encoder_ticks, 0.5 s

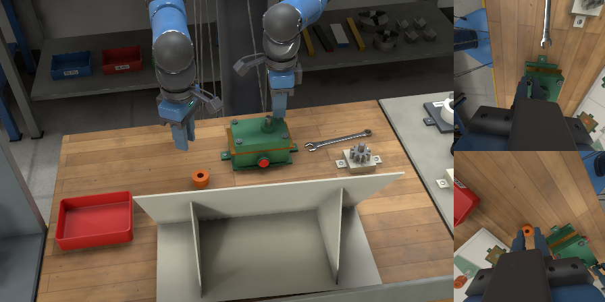R joints -8 22 84 0 -106 122, 561 -150 107, 0 0 -100, -91 41 0, 22. L joints -22 10 99 0 -110 113, 464 61 100, 0 0 -100, 100 2 0, 12. Torso joints 818. Base. Camera 1353 -45 839, -72 -1 -70, 2 100 -4
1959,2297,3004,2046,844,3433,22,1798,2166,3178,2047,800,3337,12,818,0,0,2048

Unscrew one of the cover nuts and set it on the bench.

1907,2298,3003,2045,843,3485,22,1850,2200,3147,2049,799,3086,0,818,0,0,2048
